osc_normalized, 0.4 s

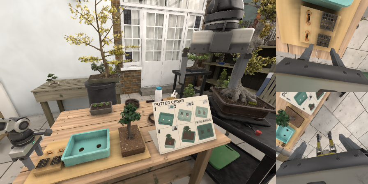R 454 -38 485, 0 0 -100, 0 -100 0, 110. L 259 613 76, 0 0 -100, -81 -59 0, 57. Base. Camera 126 34 569, 86 34 -39, 37 -93 0

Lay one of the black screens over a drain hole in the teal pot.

[0.000, 0.000, 0.000, 0.000, 0.000, 0.000, -1.00, -0.001, 0.003, -0.123, 0.000, 0.000, 0.000, -0.04, 0.000, 0.000, 0.000]
